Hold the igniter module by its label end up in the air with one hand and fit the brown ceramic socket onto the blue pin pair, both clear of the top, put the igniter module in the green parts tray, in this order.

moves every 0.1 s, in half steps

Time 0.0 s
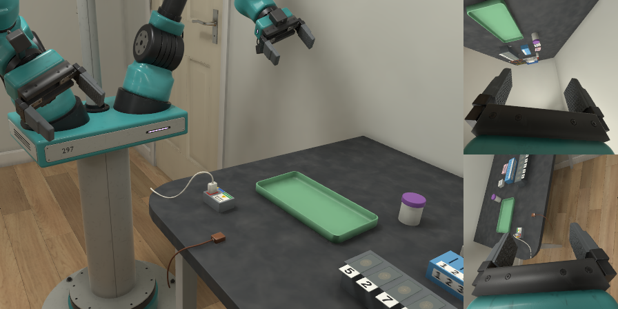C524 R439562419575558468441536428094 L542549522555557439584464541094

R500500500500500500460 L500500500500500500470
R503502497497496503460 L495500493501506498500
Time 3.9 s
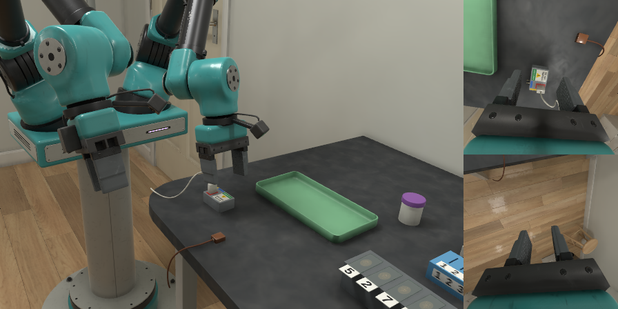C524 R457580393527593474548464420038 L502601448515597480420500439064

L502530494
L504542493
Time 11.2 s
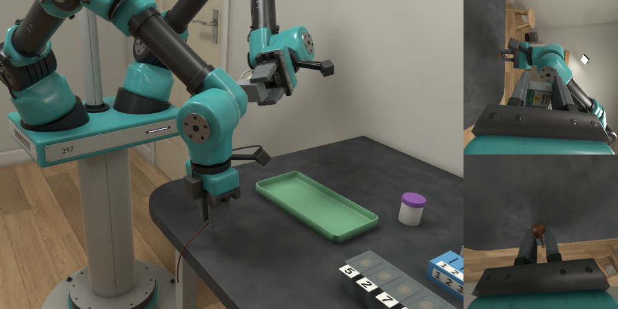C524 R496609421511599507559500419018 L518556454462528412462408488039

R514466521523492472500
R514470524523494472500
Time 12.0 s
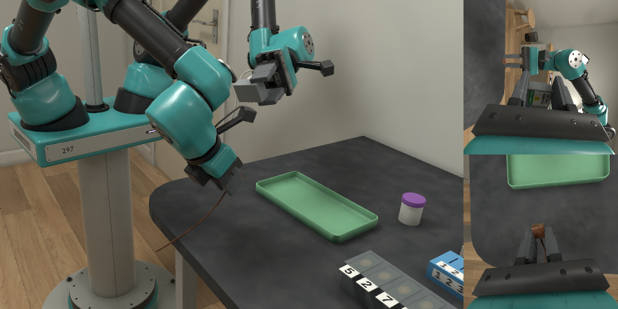C524 R503597434548578541567499425018 L518556454462528412462408488039

R519478534521494471500
R518478535523494469500
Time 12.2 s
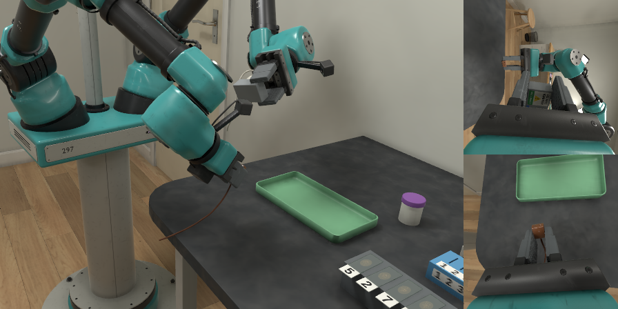C524 R505595438555569548568497427018 L518556454462528412462408488039

R516480534523492469500
R516482534523492469500
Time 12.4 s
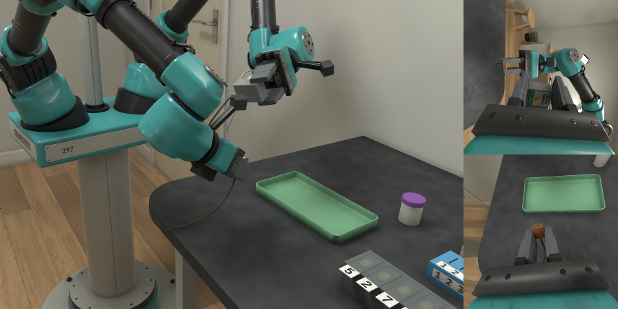C524 R507592441560558554569495428018 L518556454462528412462408488039

R518480535521492471500
R518480535523492472500
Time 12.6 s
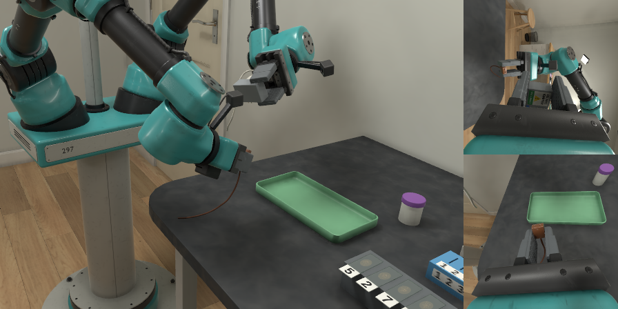C524 R509590445564547560571493430018 L518556454462528412462408488039

R516482534523492472500
R516482534523492469500
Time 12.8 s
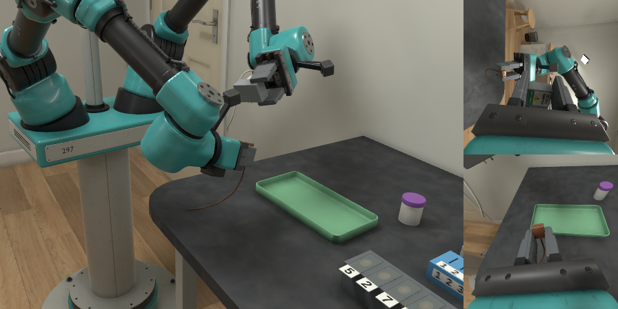C524 R511588449567535566572492431018 L518556454462528412462408488039

R515482533523492469500
R515484533523492469500
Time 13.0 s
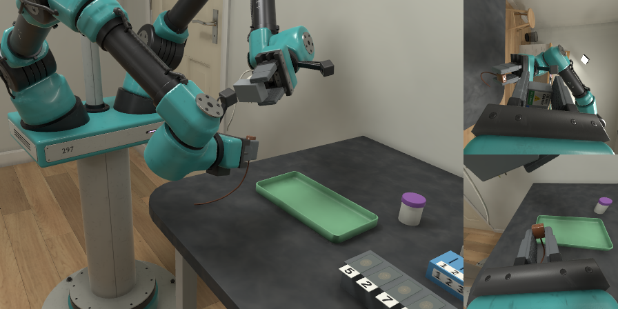C524 R513586453568521570573489432018 L518556454462528412462408488039

R515482533521494471500
R513482529521494471500
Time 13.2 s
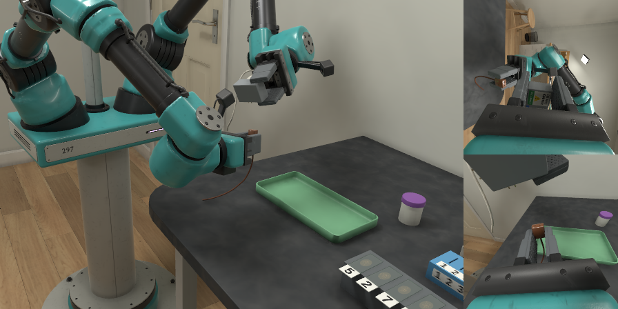C524 R514584456569508572573486433018 L518556454462528412462408488039

R511482527523492472500
R510482526523492472500
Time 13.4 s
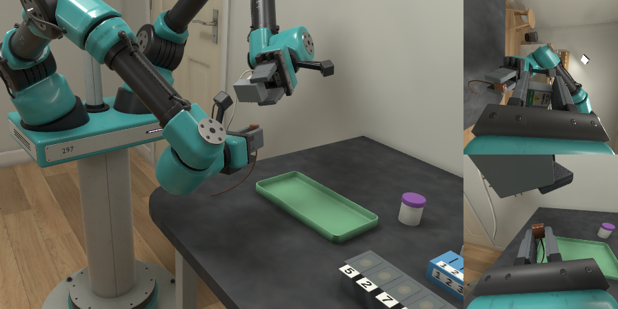C524 R515582459567495575573484434018 L518556454462528412462408488039

R508482525521492471500
R508480522523492469500
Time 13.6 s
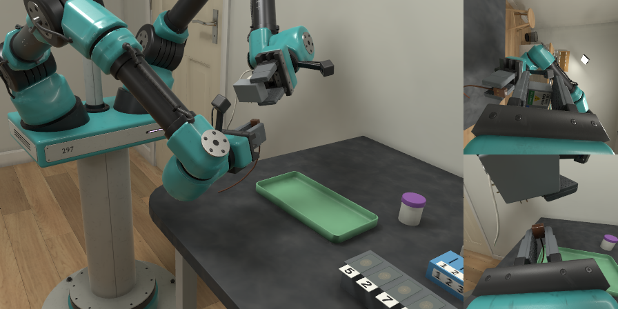C524 R516579461563482575573481434018 L518556454462528412462408488039

R508480522521494471500
R508478522514496480500
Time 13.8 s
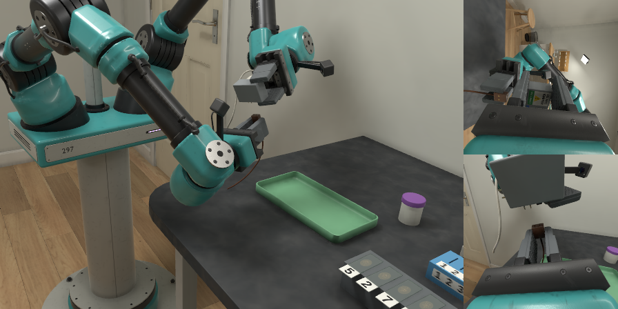C524 R517577464559470575572479434018 L518556454462528412462408488039

R506476521509496489500
R504484514
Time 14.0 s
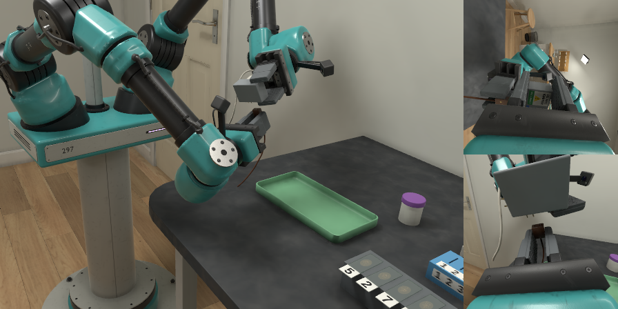C524 R518575466558467575572479434018 L518556454462528412462408488039

hold
hold
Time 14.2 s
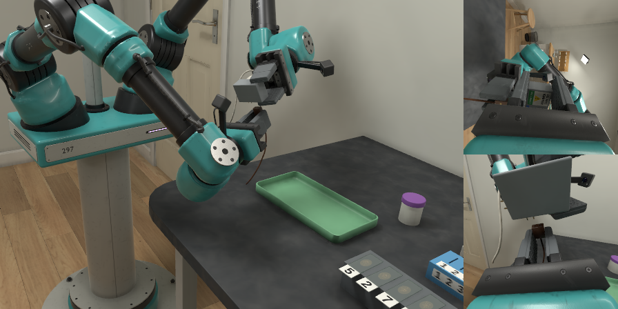C524 R518574466558466575573479435018 L518556454462528412462408488039

R500500500
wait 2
R493496496
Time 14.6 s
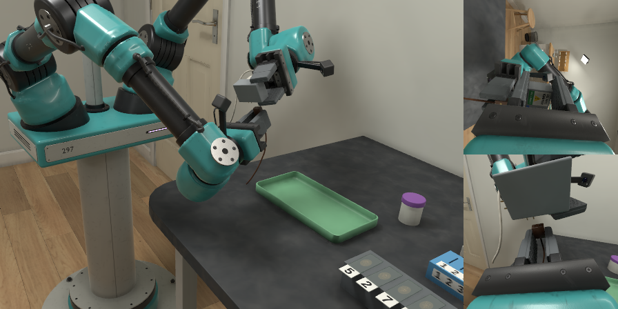C524 R518574466558467575573479435018 L518556454462528412462408488039

R482492493
R482492493
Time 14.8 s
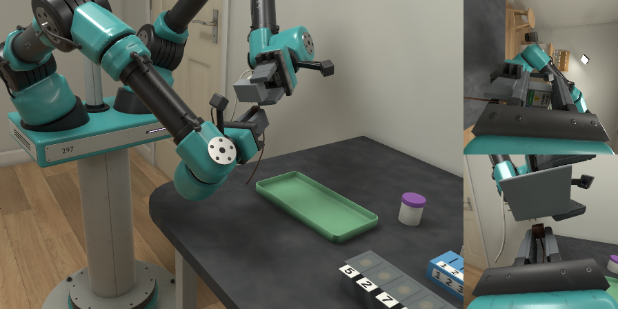C524 R516573465558467575572479434018 L518556454462528412462408488039

R488494495
R494496498
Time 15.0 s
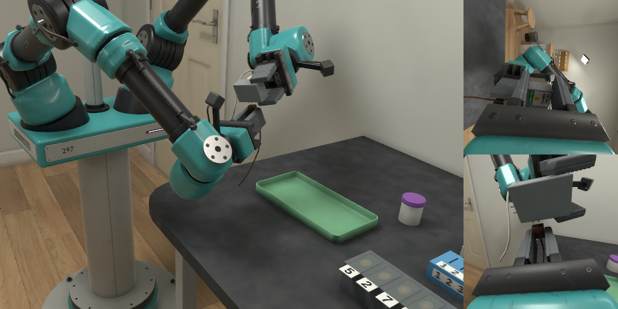C524 R515573465558467575573479434018 L518556454462528412462408488039

hold
hold
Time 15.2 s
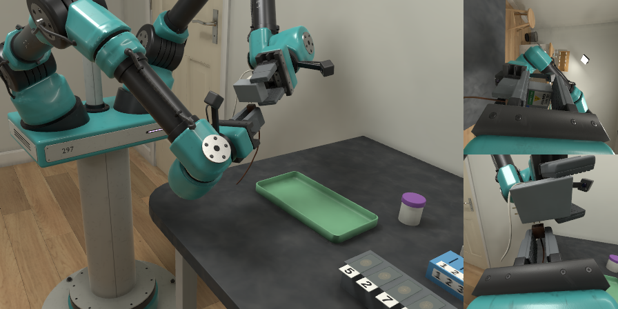C524 R514573465558467575573479435018 L518556454462528412462408488039

hold
hold
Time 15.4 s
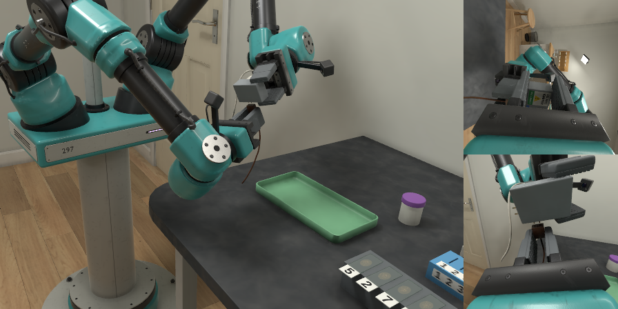C524 R514573465558467575573479435018 L518556454462528412462408488039

hold
hold
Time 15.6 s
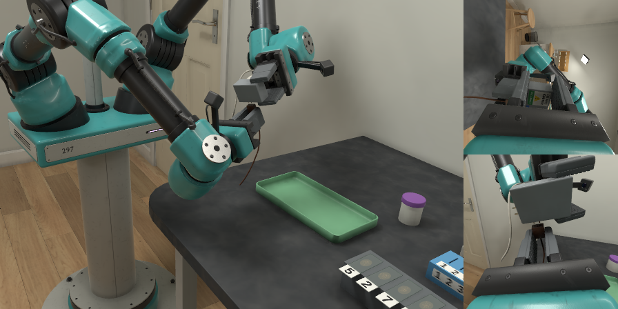C524 R515573465558467575573479435018 L518556454462528412462408488039

hold
hold
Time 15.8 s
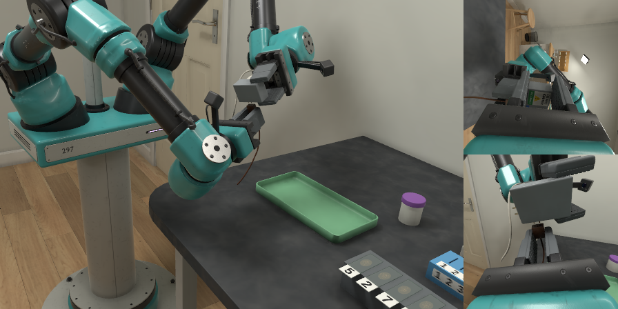C524 R515573465558467575573479435018 L518556454462528412462408488039

hold
hold
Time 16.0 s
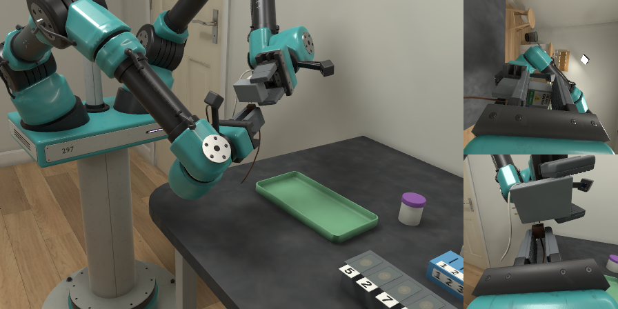C524 R515573465558467575573479435018 L518556454462528412462408488039

hold
hold
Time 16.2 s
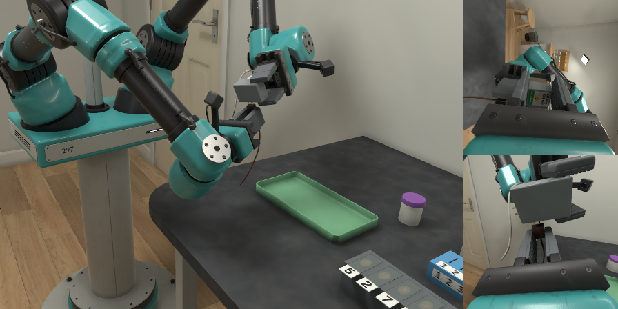C524 R515573465558467575573479435018 L518556454462528412462408488039

hold
hold
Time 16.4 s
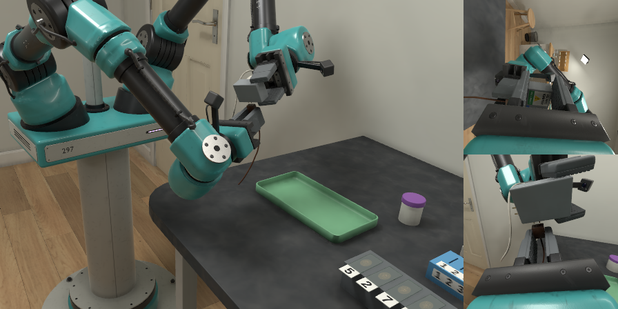C524 R515573465558467575573479435018 L518556454462528412462408488039

hold
R500496500
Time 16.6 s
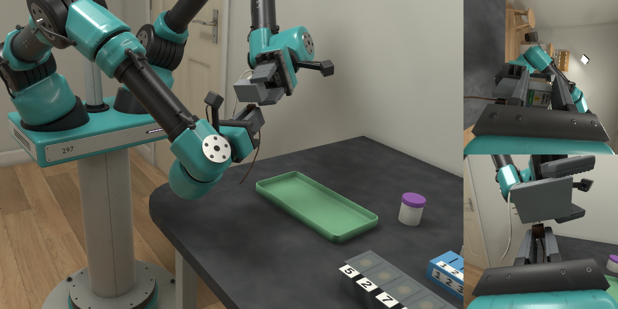C524 R515573465558467575573479435018 L518556454462528412462408488039

R498494499
R497494500
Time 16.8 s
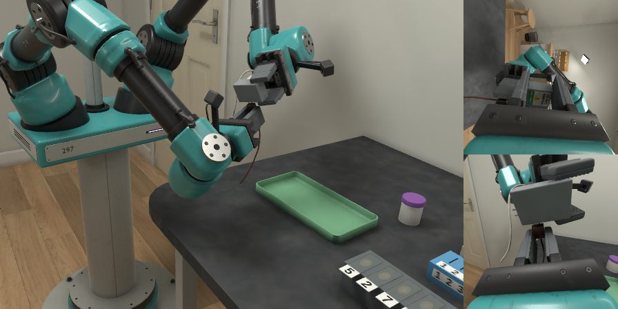C524 R514572465558467575573479435018 L518556454462528412462408488039

R497494500
R498494499
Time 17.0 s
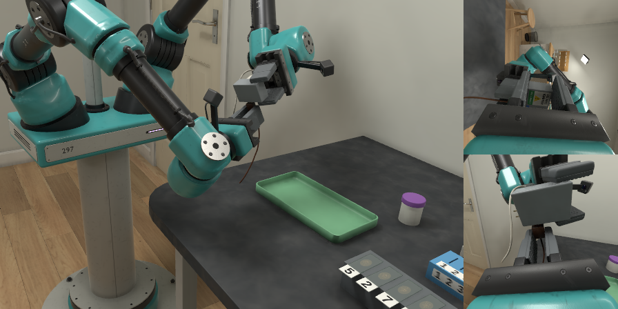C524 R514571465558467575573479434018 L518556454462528412462408488039

R498494499
R498494499
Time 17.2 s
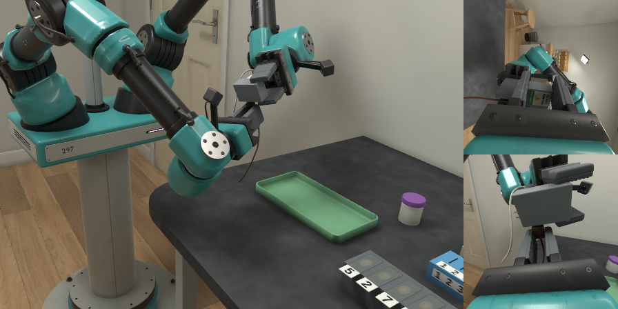C524 R514571465558467575573479435018 L518556454462528412462408488039

hold
L500502500
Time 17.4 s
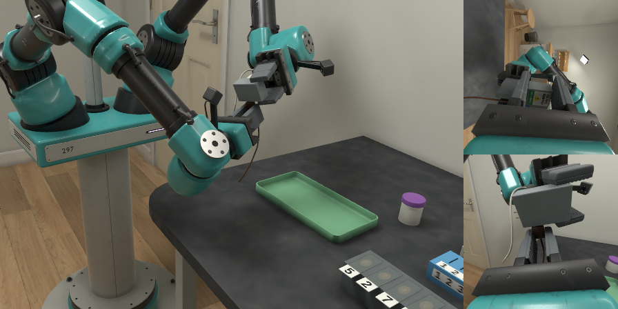C524 R514571464558467575573479435018 L518556454462527412462408488039

R500498500501500498500
hold
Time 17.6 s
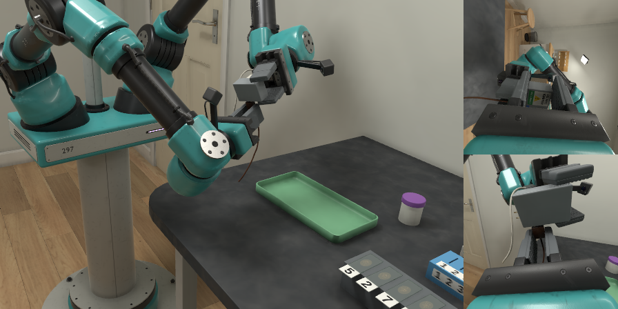C524 R514571464558466575572479434018 L518556454462528412462408488039

hold
R497494500
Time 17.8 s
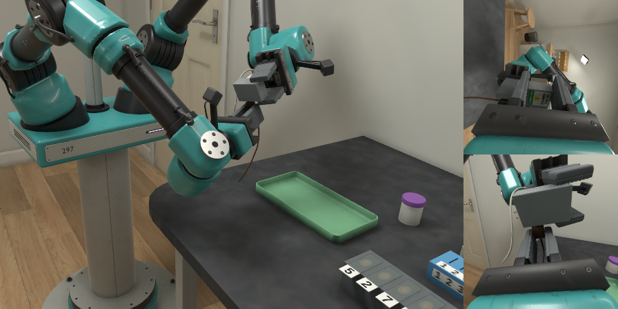C524 R514571464558466575572479434018 L518556454462528412462408488039

R496490499
R496488499
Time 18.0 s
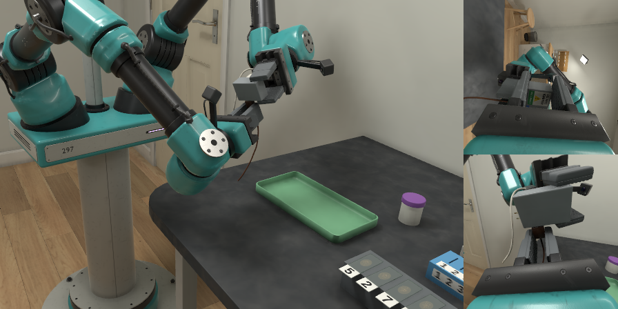C524 R513570464558467575572479434018 L517556454462527412463408488039

R496488499
R496486499
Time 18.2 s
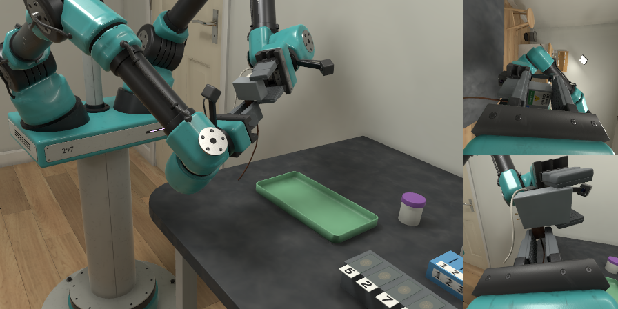C524 R513569464558467575572479434018 L517555454462527412463408488039

R496488499
R496488499
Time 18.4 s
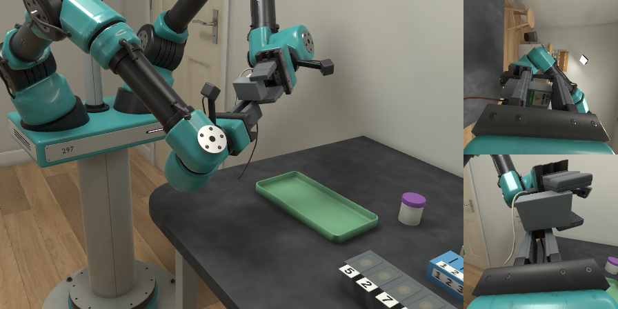C524 R513569464558467575572479434018 L517556454462527412463408488039

hold
hold
